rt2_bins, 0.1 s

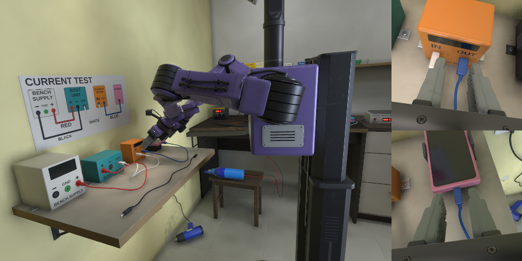R 547 -289 87, 70 -18 -69, -26 -97 -1, 32. L 596 -138 87, 73 -11 -67, -15 -99 0, 32. Base. Camera 145 784 360, 22 -95 -22, -98 -21 -7

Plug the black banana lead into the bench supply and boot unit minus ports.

0 120 132 130 128 128 112 169 122 149 130 128 128 145 169 128 128 128
